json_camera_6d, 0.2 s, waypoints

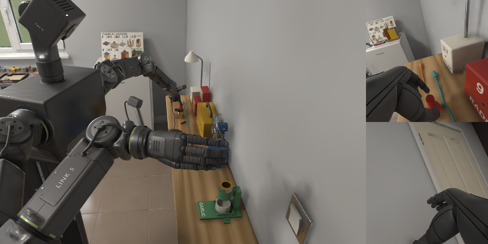R 51 39 512, 91 6 40, 40 10 -91, 81, tips 13 -10 103, 18 89 104, 3 90 105, -11 90 102, -24 88 86. L -16 -121 1677, 41 73 55, 25 49 -84, 19, tips 13 -17 104, 13 -62 105, 6 -36 62, -8 -34 55, -18 -33 50. Base. Camera 791, 1 -87 -50
{"right": {"position": [0.051, 0.039, 0.512], "rotation": [0.094, -0.993, -0.064, 0.398, 0.097, -0.912], "gripper": 0.081, "thumb": [0.013, -0.010, 0.103], "index": [0.018, 0.089, 0.104], "middle": [0.003, 0.090, 0.105], "ring": [-0.011, 0.090, 0.102], "little": [-0.024, 0.088, 0.086]}, "left": {"position": [-0.016, -0.121, 1.677], "rotation": [0.874, -0.485, -0.018, 0.254, 0.488, -0.835], "gripper": 0.019, "thumb": [0.013, -0.017, 0.104], "index": [0.013, -0.062, 0.105], "middle": [0.006, -0.036, 0.062], "ring": [-0.008, -0.034, 0.055], "little": [-0.018, -0.033, 0.050]}, "base": [0.000, 0.000, 0.000]}

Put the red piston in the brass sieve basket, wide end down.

{"right": {"position": [0.051, 0.039, 0.512], "rotation": [0.093, -0.993, -0.065, 0.398, 0.097, -0.912], "gripper": 0.081, "thumb": [0.013, -0.010, 0.103], "index": [0.018, 0.089, 0.104], "middle": [0.003, 0.090, 0.105], "ring": [-0.011, 0.090, 0.102], "little": [-0.024, 0.088, 0.086]}, "left": {"position": [-0.015, -0.120, 1.678], "rotation": [0.876, -0.482, -0.026, 0.246, 0.492, -0.835], "gripper": 0.013, "thumb": [0.013, -0.022, 0.104], "index": [0.013, -0.058, 0.105], "middle": [0.005, -0.036, 0.061], "ring": [-0.009, -0.034, 0.055], "little": [-0.018, -0.033, 0.051]}, "base": [0.000, 0.000, 0.000]}
